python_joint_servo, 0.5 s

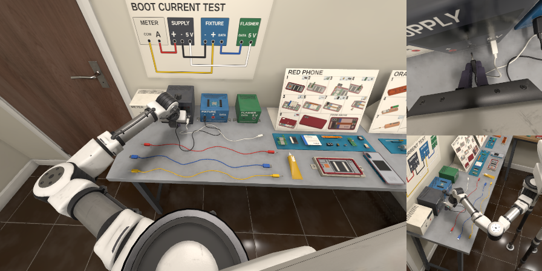R joints -55 81 89 108 -65 -74 -39, 811 -20 50, 42 -11 -90, -27 -96 -1, 11. Torso joints 628. Camera 246 -19 596, 64 -15 -76, -24 -97 0
arm.servo_j([-0.958, 1.414, 1.552, 1.893, -1.137, -1.291, -0.681])
arm.gripper.move(0.011)
torso.move(0.628)

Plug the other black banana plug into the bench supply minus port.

arm.servo_j([-0.941, 1.406, 1.544, 1.869, -1.144, -1.283, -0.677])
arm.gripper.move(0.000)
